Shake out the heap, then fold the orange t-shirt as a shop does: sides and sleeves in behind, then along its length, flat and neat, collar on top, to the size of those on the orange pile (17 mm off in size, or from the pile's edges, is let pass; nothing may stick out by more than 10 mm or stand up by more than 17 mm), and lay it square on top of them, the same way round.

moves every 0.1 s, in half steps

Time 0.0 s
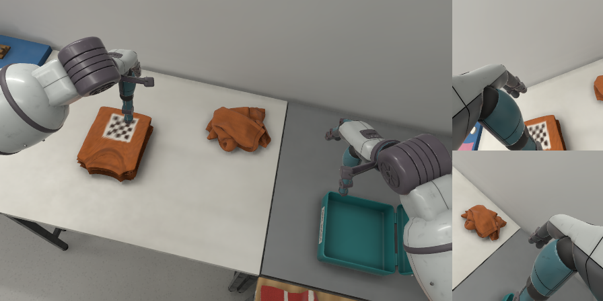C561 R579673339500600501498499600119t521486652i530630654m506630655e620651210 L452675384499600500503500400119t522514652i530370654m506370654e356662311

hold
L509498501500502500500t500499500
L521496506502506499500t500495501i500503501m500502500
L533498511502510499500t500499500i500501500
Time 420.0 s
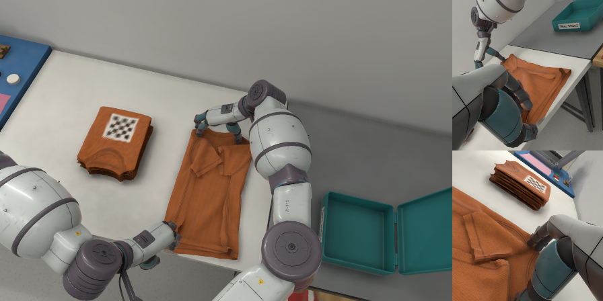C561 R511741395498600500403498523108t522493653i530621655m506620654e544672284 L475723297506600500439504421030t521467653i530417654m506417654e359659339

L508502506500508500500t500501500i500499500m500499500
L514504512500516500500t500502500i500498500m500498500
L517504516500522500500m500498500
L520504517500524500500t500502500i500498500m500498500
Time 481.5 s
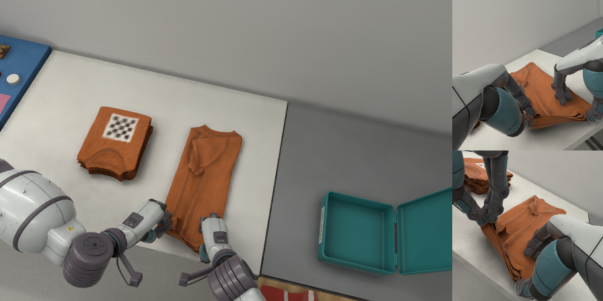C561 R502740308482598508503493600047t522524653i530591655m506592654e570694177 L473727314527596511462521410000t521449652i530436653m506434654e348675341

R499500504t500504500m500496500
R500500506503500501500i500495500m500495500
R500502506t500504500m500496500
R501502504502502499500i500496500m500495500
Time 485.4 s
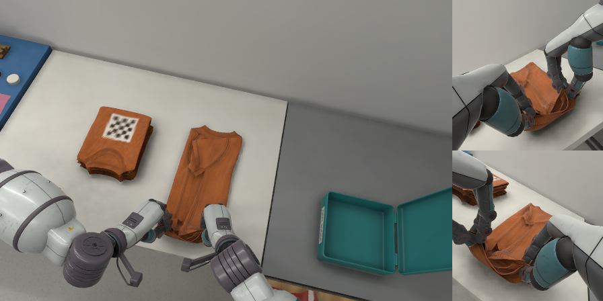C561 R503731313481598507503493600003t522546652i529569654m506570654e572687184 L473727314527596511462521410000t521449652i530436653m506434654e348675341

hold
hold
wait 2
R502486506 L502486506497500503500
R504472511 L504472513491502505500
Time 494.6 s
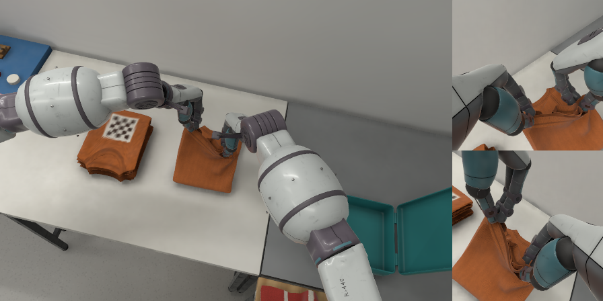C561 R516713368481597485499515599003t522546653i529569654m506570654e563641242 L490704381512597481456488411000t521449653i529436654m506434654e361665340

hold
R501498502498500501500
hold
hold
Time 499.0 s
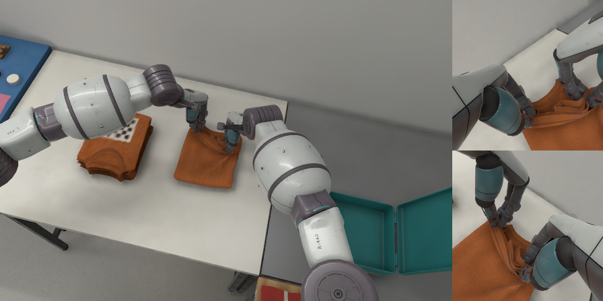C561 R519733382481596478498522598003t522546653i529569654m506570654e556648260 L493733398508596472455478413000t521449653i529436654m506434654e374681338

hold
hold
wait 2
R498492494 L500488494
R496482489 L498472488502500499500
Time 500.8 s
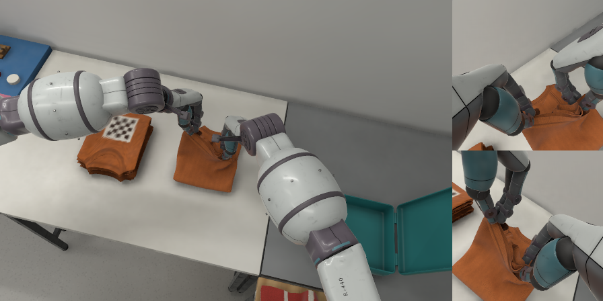C561 R515715366481597485499515599003t522546653i529569654m506570654e563643241 L489707380512598482456489411000t521449653i529436654m506434654e359667340

R494480466 L490472455502500499500t502488496i500506498m500504498e477478499
R494484468502500499500 L491476459502500499500t502490497
R494488473502500499500 L492478467502500499500t502487496i499507498
R493490479502500499500 L494484475t502489497i499506498
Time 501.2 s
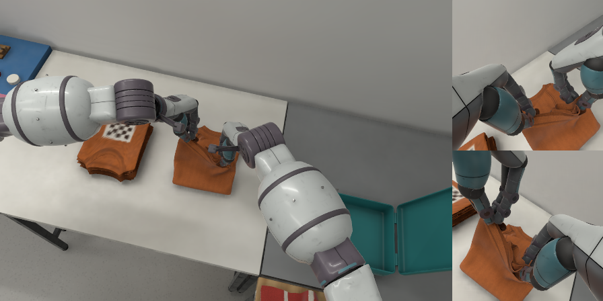C561 R514711360481597488500513599003t522546653i529569654m506570654e566643234 L487702371513598484456492410000t521449653i530436654m505434654e355663340

R496494489 L498492486t502490497i500505498
L501498496500500500500i500506498
hold
L500500500
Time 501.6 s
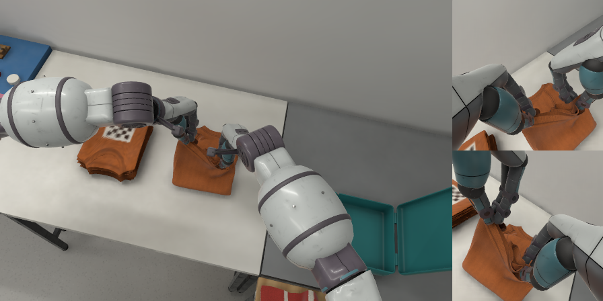C561 R513711358481597488500512599003t522546653i529569654m506570654e566643232 L487701369514598484456492410000t521448653i530436654m505434654e354663340

R500498500 Lt502489496
hold
hold
hold
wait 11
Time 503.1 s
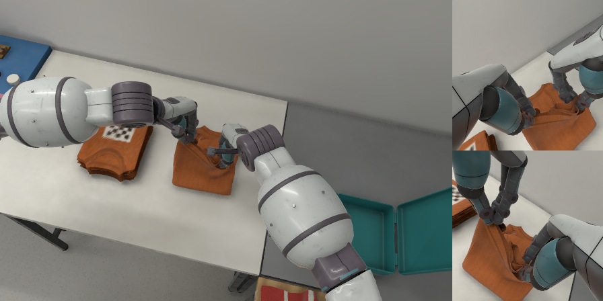C561 R513711358481597488499512599003t522546653i529569654m506570654e566643232 L487701369513598484456492410000t521448653i530436654m505434654e354663340

R503508510 L504510513498500501500
R505516522498500501500 L507520529
R507524529496500501500 L511530541496500501500
R508526531496498499500 L512532545496502501500e519516500
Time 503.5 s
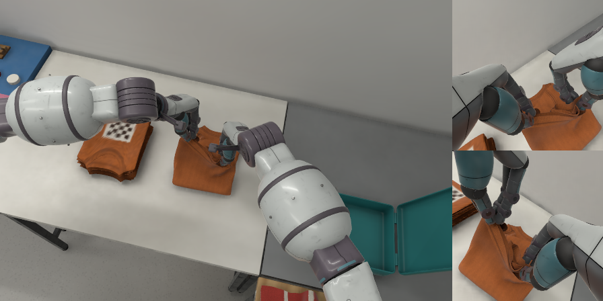C561 R514714362481597486499514599003t522546653i529569654m506570654e565643236 L488704374513598483456490411000t521448653i530436654m505434654e357666340

R508524531496498499500 L512532545496502501500e521512500
R507524529496500499500 L511532541496500501500t502487495i500508496m501505498
R504524528496500501500 L511534536496500501500t503484494i499509496m501506498
R505526524496500501500 L508536533496500501500t502487495i499507497m501505498
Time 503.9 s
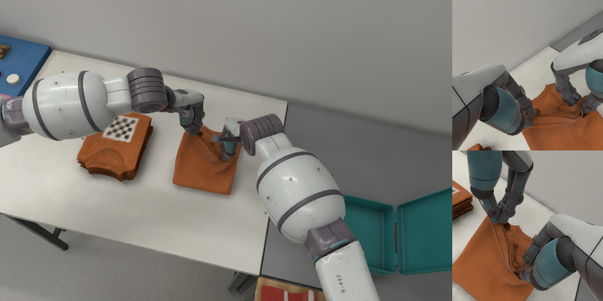C561 R516719368481597483498518598003t522546653i529569654m506570654e562643244 L491711383511597479455486412000t521448653i530436654m506434654e362669340

R506526519497500499500 L507536529t502489496i499506498
R505526515497500499500 L505536524498500501500i500506498
R502524514 L502538520497500503500
R504526513498498501500 L502540518497502503500
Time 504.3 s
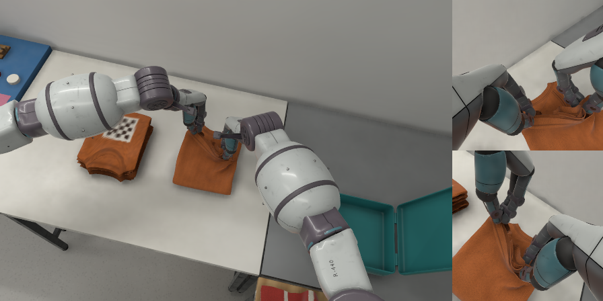C561 R516724372481596480498520598003t522546653i529569654m506570654e560644250 L492718388510597476455483412000t521449653i530436654m506434654e366674340

R504526511 L503540518m500504498e512516498
R503526510497500499500e497514516 L501542516498500501500e510514499
R503524510e497512516 L500538515496500501500
R500522508 L500534515496500501500
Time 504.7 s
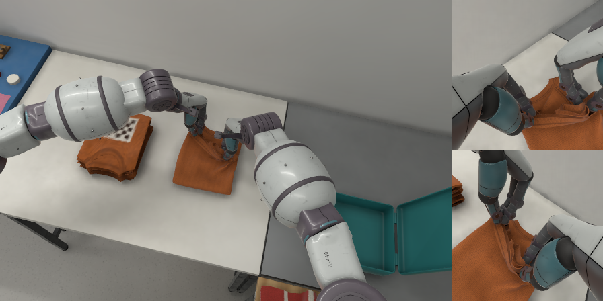C561 R517730374481596478498522598003t522546653i529569654m506570654e560646253 L492728392508596473455480413000t521449653i530436654m506434654e369678339

R500516508500500500500 L502528512498500501500
R502514506498500501500 L500522508
L499512504500500500500
hold
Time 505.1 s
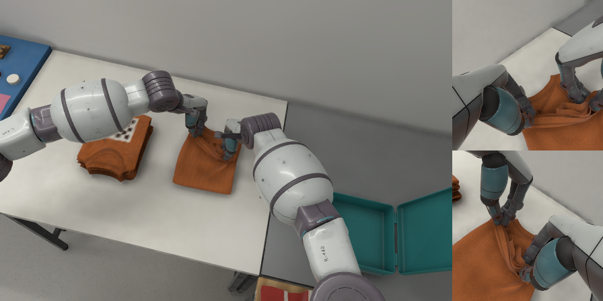C561 R517733376481596478498522597003t522546653i529569654m506570654e559647255 L492733394508596472455478413000t521449653i530436654m506434654e371681339

hold
hold
L500500500
hold
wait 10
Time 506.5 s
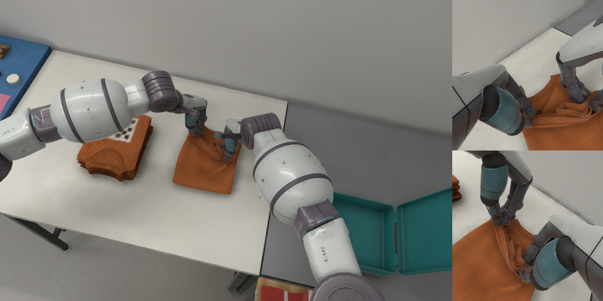C561 R517733376481596478498522598003t522546653i529569654m506570654e559647255 L492733394508596472455478413000t521449653i530436654m506434654e371681339

R501502502498498501500 L501502502496502501500
R502504506496498499500 L501506504
R502506508494498500500 L502508506495500504500
R500506508494500500500 L500508508495500504500
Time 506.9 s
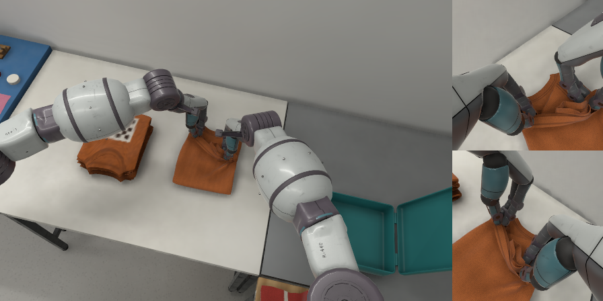C561 R518734376481595475497525597003t522546653i529569654m506570654e558647257 L492734394506595469455475414000t521449653i530436654m506434654e373681338

R500504508496500499500 L502504506
R502504508t502521492i501485494m500493497 L502504506498502501500t502489497
R503502510t502517494i501488496m500495498 L502502506t501493498i500503499m500502499
R503500510498500501500t501515495i500489496 L502500508t501499500i500499500m501500500
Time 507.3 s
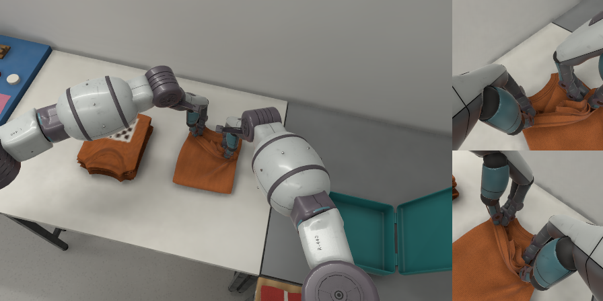C561 R518734378481595473497527596003t522546653i530569654m506570654e556647260 L492735395505594467454473415000t521449653i530436654m506434654e375682338

R502500508t501511497i499493498m500497499 L502500508t501506500i500494500m500495500
R501498510t500504499i499499499m499500500 L502500508t501503500i500498500m500499500
R501498510t499495500i500507500m500506500 L502500508t500506500i500496500m500496500
R503498510t499498500i500503500m500503500 L502498508t500503500m500498500
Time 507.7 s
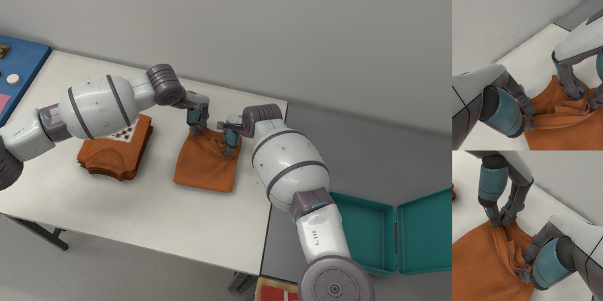C561 R518734380481594472497528596005t522545653i529570654m506570654e555647262 L493735397505594467454473415000t522452653i530432654m506431654e377682338

R503500510t499495500i500506500m500505500 L502498508t500506500i500494500m500495500
R504500511i500503500m500502500 L502498508t500502500i500498500m500498500
R504498513t500495500i500505500m500505500 L500500508t500504500i500495500m500496500
R502498514t500498500i500502500m500502500 L501500510t500502500i500498500m500498500
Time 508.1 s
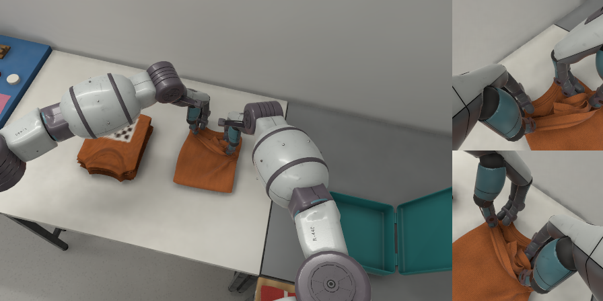C561 R519734383481594472497528596017t521540653i530576654m506576654e554648264 L493734399505594467454473415010t521457653i530427654m506427654e379681337

R503498516t500496500i500504500m500504500 L504498511t500505500i500495500m500495500
R504498520t500498500i500502500m500502500 L504498511t500502500i500498500m500498500
R506498525t500495500i500505500m500505500 L502496514t500505500i500495500m500495500
R507498529t501495500i500505500m500505500 L502496514t500506500i500494500m500495500
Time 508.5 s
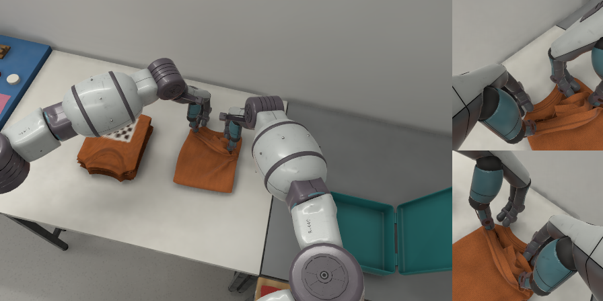C561 R520733387481594472497528596024t521536653i530580654m506580654e552648268 L494734402505594467454473415018t521461653i530423654m506423654e381681336

R508498531 L504494513m500495500
R507496529i500501500m500501500 L504494513t500501500i500499500m500499500
R506494527t500499500i500501500m500501500 L502492514t500501500i500499500m500498500
R505496524t500498500m500501500 L504490511t500501500i500499500
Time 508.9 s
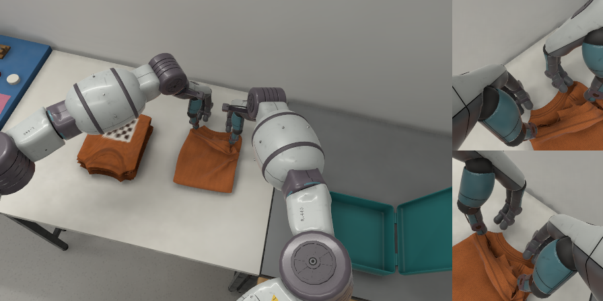C561 R522733393481594472497528596031t522532653i530584654m506584654e549650273 L494733404505594467454473415027t521466653i530418654m506419654e385680336

R503496518 L502490508
R504492511502500499500t500498500i500502500m500502500 L502490506t500502500i500498500m500498500
R502488508 L501486502t500502500
R503484503502500499500t500498500i500503500m500503500 L499482498t500503500i500498500m500498500
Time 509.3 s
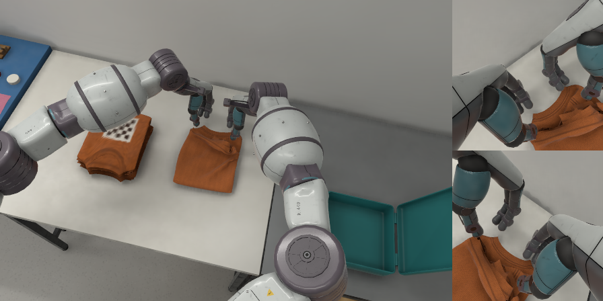C561 R523731396481594473497527596035t521530653i530586654m506586654e547650275 L495730406505594467454473415030t521467653i530417654m506416654e387679335

R504478499504500499500t500497500 L497480497502498499500t501504500i500497500m500497500e487484504
R506474498504500501500i500502500m500502500 L496476495504498499500t501502500m500498500
R508470498504500501500t500497500i500503500m500503500 L496472493504500499500t500504500i500496500m500496500
R510468497504502501500 L497470490503500497500t500502500i500498500m500498500
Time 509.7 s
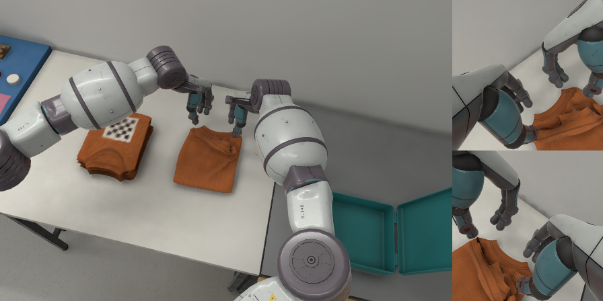C561 R524726396481595475497524597041t521528653i530589654m506589654e549648273 L494725405506595470454476414037t521471653i530413654m506413654e383676336

R510468497504502501500t500496500i500503500m500503500 L496472493503498497500t500505500i500495500m500495500
R510472497504500499500t500497500 L496474493504498499500t500502500i500498500m500498500
R508476498504500499500t500497500i500503500m500503500 L498478492504500499500t500505500i500496500m500496500
R506482498i500502500 L499484496
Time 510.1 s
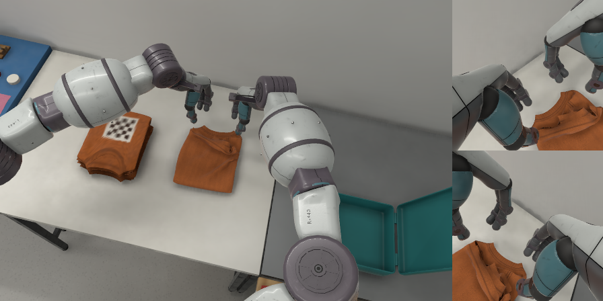C561 R526719396481596479498521598048t521524653i530592654m506592654e550646270 L494719403508596473455479413045t521475653i530409654m506409654e379674337

R502490499 L499490498
hold
hold
hold
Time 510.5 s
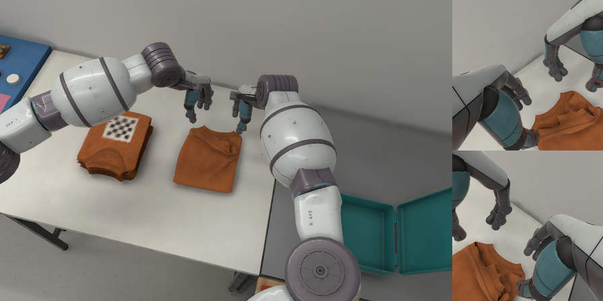C561 R526718396481596479498521598050t521523653i530593654m506594654e550645269 L494718403508596473455479413050t521477653i530407654m505407655e379673337

hold
R498502488506504498500
R494504475513506496500t501505500i500497500m500499500
R490504461517506495500t500501500i500499500
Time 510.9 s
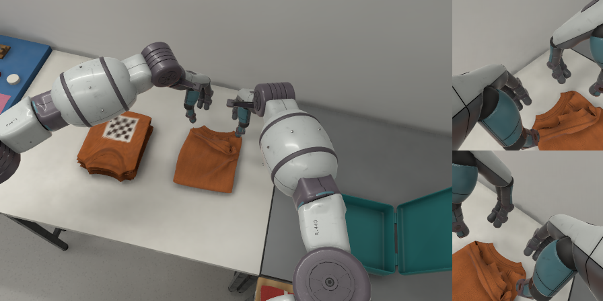C561 R525719393483597486501515599047t521525653i530592654m506593654e553644265 L494718403508596473455479413050t521477653i530407654m505407655e379673337

R486504456519508494500t500504500i500496500m500496500
R485506452521508493500t500503500i500496500m500496500
R485508450521508493500i500496500m500495500
R485510450521508493500t500503500i500496500m500496500
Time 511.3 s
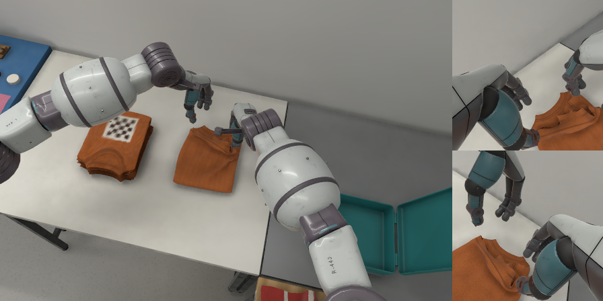C561 R522720383488599502508499600039t521528653i530588654m506588654e560641250 L494718403508596473455479413050t521477653i530407654m505407655e379673337

R485510452521508493500i500496500m500496500
R484512455519508494500t500503500i500496500m500496500
R486512462515506495500i500496500m500496500
R491514471511504496500t500503500i500496500m500496500
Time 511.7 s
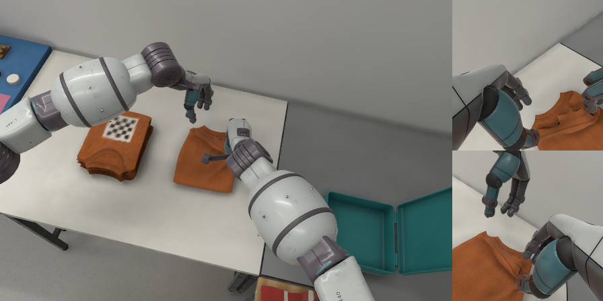C561 R519722374493598517513484598032t522531653i530583654m506583654e564643238 L494718403508596473455479413050t521477653i530407654m505407655e379673337

R494516481508504498500t500503500m500497500
R496520489t500503500m500498500
R498526494t500501500m500501500
R499534496t500504499i500497499m500499499
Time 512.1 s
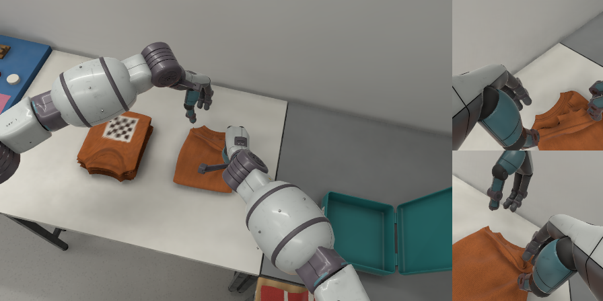C561 R519727372493598519514482597027t522534653i530580654m506582654e566646235 L494718403508596473455479413050t521477653i530407654m505407655e379673337

R499538496t499500500i500499500m500499500
R499538496i500501500m500501500
R501538497t500504500i500498500m500499500
R499530498t501510498i500494498m500497499
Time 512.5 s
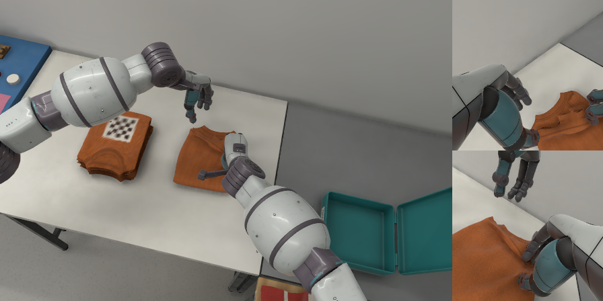C561 R519736371493598519514482597023t521537653i530579654m506581654e567649237 L494718403508596473455479413050t521477653i530407654m505407655e379673337

R499522498
R500512500i500496499
Rt500501500m500499500
Rt500498501i500501501m500500501
R500500500t500497501i500502501
Rt500497501
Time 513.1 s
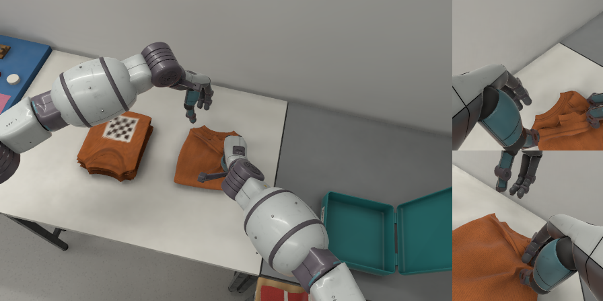C561 R519738371493598519514482597014t522542652i530575653m506578654e567650238 L494718403508596473455479413050t521477653i530407654m505407655e379673337

Rt499497501i500501501
Rt499497501i500501501
hold
Ri500501500
R501502502502500499500t500497500i500502500m500501500
R501504504t500496500i500504500m500502500
R502504506t500492501i500508501m500506501
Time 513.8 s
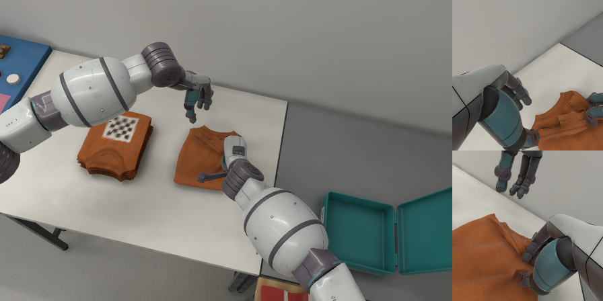C561 R519738372494598520514481597019t522539652i530578654m506579654e567651238 L494718403508596473455479413050t521477653i530407654m505407655e379673337

R502502508496500501500t500495501i500504500m500503500
R500502508494500500500t499492501i500505500m500506500
R500502506t499494501i500502500m500503500e495496512
R502502506496500499500t499491501i500505501m500507501e497498509
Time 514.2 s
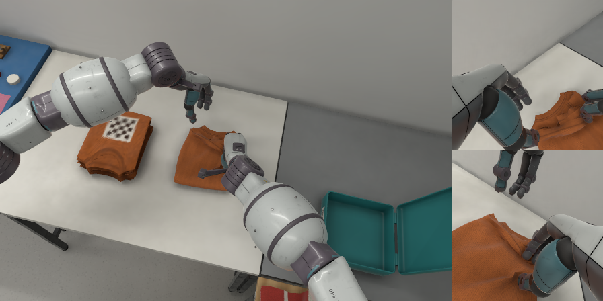C561 R519738373494598517514484598030t522534653i530583654m506584654e566649240 L494718403508596473455479413050t521477653i530407654m505407655e379673337

R502504508496500501500i500502500m500504501
R502504508496500501500t500490500i500505500m500507500
R502504506t500494500i500501500m500503500
R502502506498498501500t500491500i500504500m500505500
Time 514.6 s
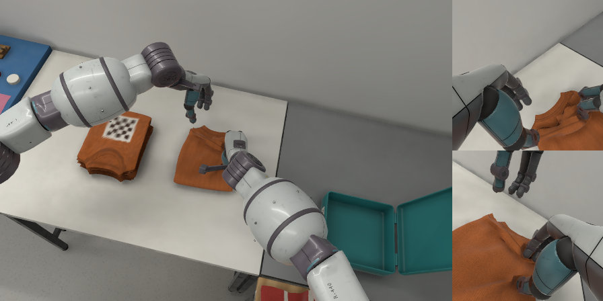C561 R519738375493599514514487598043t521527653i530588655m506591654e565648242 L494718403508596473455479413050t521477653i530407654m505407655e379673337

R502504506496498501500m500501500
R500504506t500490500i500506500m500503500
R500502506497500499500t499493500i500503500m500501500
R502502506497500499500t499491500i500505500m500504500
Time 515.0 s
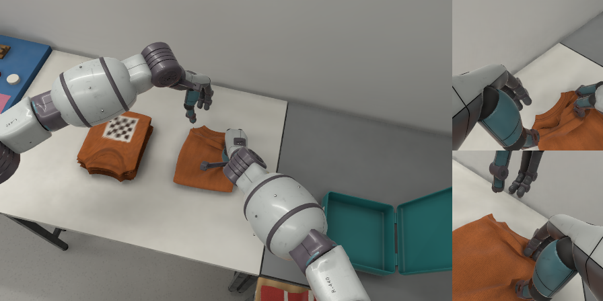C561 R519738376493599512513489599051t521521653i530592655m506593654e563646244 L494718403508596473455479413050t521477653i530407654m505407655e379673337

R502504506498500501500i500503500m500502500
R502504506498500501500t500491500i500506500m500505500
R502502506t500494500i500503500m500502500
R500502506t500492500i500505500m500505500
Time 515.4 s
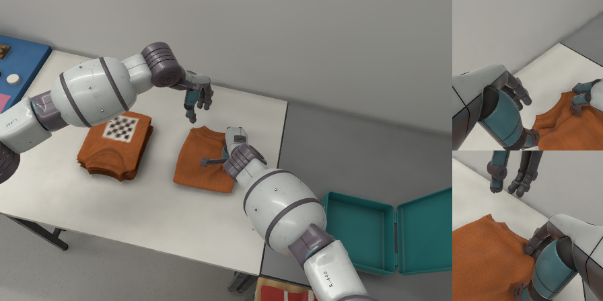C561 R519738377493599510513491599063t521514653i530597655m506597654e562645246 L494718403508596473455479413050t521477653i530407654m505407655e379673337

R500504506498500501500t500495500i500503500m500503500
R502504506t500493500i500506500m500506500
R502502506t500496500i500504500m500503500
R502502506500500500500t500493500i500507500m500506500
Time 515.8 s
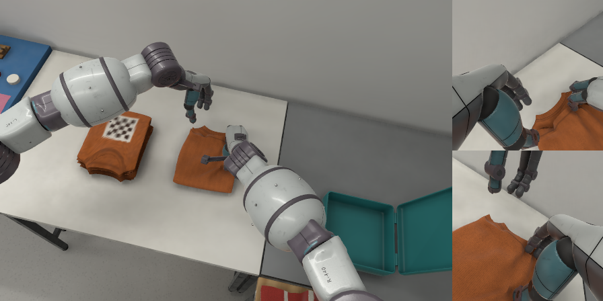C561 R520738378492599509513492599071t521510653i530601655m506602654e561644248 L494718403508596473455479413050t521477653i530407654m505407655e379673337

R500504506498500501500t500496500m500503500
R500504506t500493500i500508500m500505500
R502502506t500495499
R502502506500500500500t500492499i500509499m500506500
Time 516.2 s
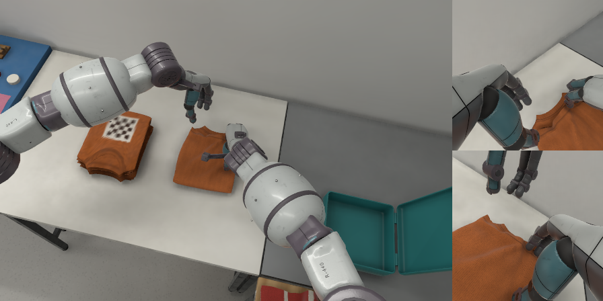C561 R520738380492599508513494599083t521505653i530609655m506607654e561644250 L494718403508596473455479413050t521477653i530407654m505407655e379673337

R502502506t500495499i500503499m500504500
R500502508500500500500t500492500i500503500m500506500
R500502506t500490500i500504501m500508500
Rt500490500i500505501
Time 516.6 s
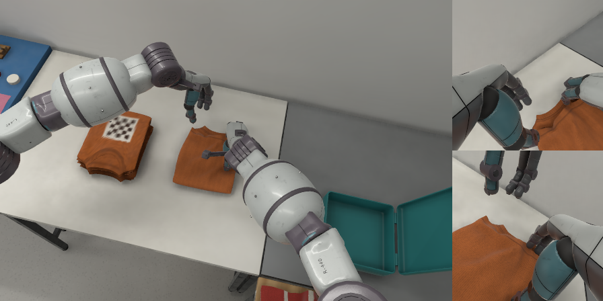C561 R520738381492599507513494599094t521499653i530614654m506612654e560643251 L494718403508596473455479413050t521477653i530407654m505407655e379673337

R501498502500500500500i500503500
R501490504498500501500t500498500
R501480504t500501500
R502474506497500499500t500503500
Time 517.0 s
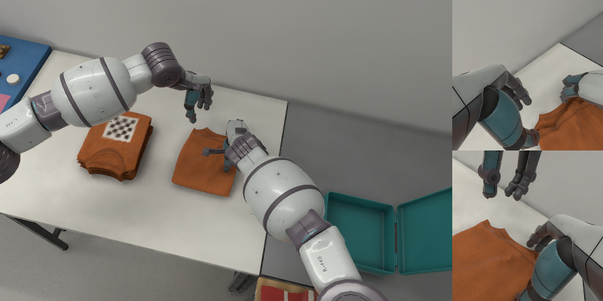C561 R520736382492599506513495599106t521491653i530618655m505618654e559642251 L494718403508596473455479413050t521477653i530407654m505407655e379673337

R502472506t500505501
R502470508500500500500t500505501
R502470508
R502472508t500502500
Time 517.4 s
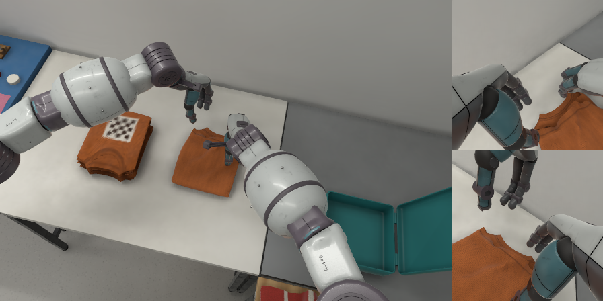C561 R520730383492600505513496599101t522497653i530618655m505618654e559640251 L494718403508596473455479413050t521477653i530407654m505407655e379673337

R501476510i500499500m500499500
R504478513496498501500t500501500i500498500
R507478517492496502500t499500500i500499500
R508480520489494505500t500503500i500497500m500496500
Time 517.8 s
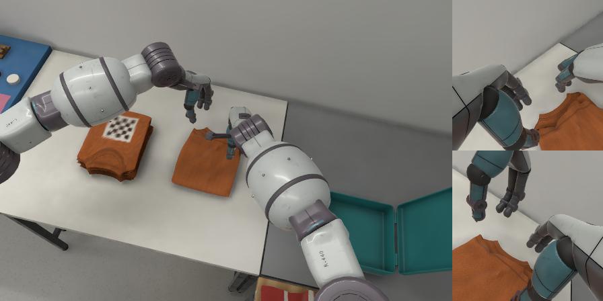C561 R521725385491600503512498599099t522498653i530617655m505617654e557638253 L494718403508596473455479413050t521477653i530407654m505407655e379673337

R511482522488492508500t500504500i500495500m500495500
R513482523486492509500t500504500i500495500m500495500
R513484523483490507500t500505500i500495500m500495500
R513484523483490507500i500495500m500495500
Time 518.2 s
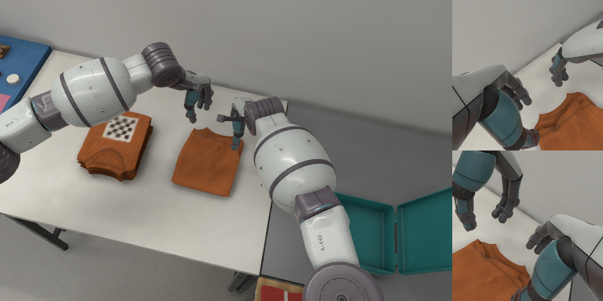C561 R524721390486599491504510599089t522503653i530611655m506611654e555640259 L494718403508596473455479413050t521477653i530407654m505407655e379673337

R511486522484492509500t500506500i500495500m500495500
R510488518487494506500t500504500i500495500m500495500
R508492512491494505500t500504500i500495500m500495500
Rt500504500i500497500
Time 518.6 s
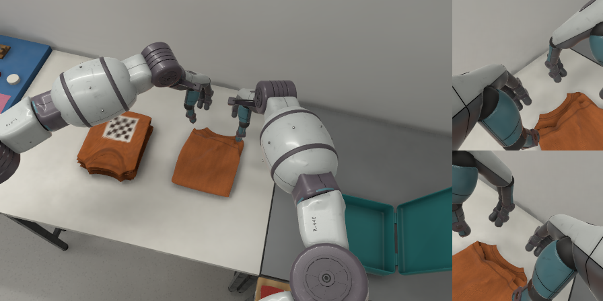C561 R525718393481596480498520598077t522508653i530605655m506605654e551643266 L494718403508596473455479413050t521477653i530407654m505407655e379673337

R501498502t500504500 L500500500
R500500500t499500500i500499500
Rt500503500i500496500m500498500
Rt500501500i500499500m501500500
